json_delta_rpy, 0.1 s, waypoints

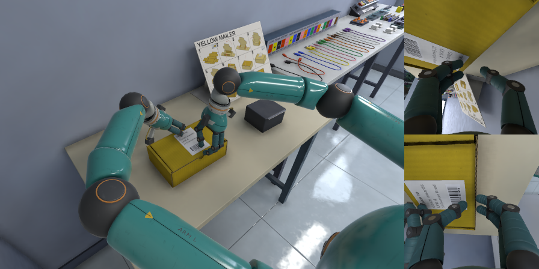R 573 127 901, 3 25 -97, -97 -22 -9, 16, tips 0 -17 145, 12 16 146, -12 16 147. L 705 181 897, 31 -53 -79, 82 56 -6, 30, tips 0 24 145, 12 -23 147, -12 -23 146. Base. Camera 114 376 1444, 65 -34 -68, -46 -89 0

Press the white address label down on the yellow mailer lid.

{"right": {"position": {"x": 20.1, "y": -4.7, "z": 0.0}, "rotation": {"roll": -5.6, "pitch": -11.9, "yaw": 4.0}, "grip": 0.13, "thumb": {"thumb_x": 0.0, "thumb_y": 0.8, "thumb_z": -0.2}, "index": {"index_x": 0.0, "index_y": -0.3, "index_z": -0.1}, "middle": {"middle_x": 0.0, "middle_y": 1.0, "middle_z": 0.1}}, "left": {"position": {"x": -39.5, "y": 54.2, "z": 10.0}, "rotation": {"roll": 4.4, "pitch": 4.0, "yaw": 11.9}, "thumb": {"thumb_x": 0.0, "thumb_y": 0.4, "thumb_z": -0.4}, "index": {"index_x": 0.0, "index_y": 0.7, "index_z": 0.3}, "middle": {"middle_x": 0.0, "middle_y": 1.0, "middle_z": -0.2}}, "base": {"forward": 0.2, "left": 0.0, "turn_left": 0.0}}
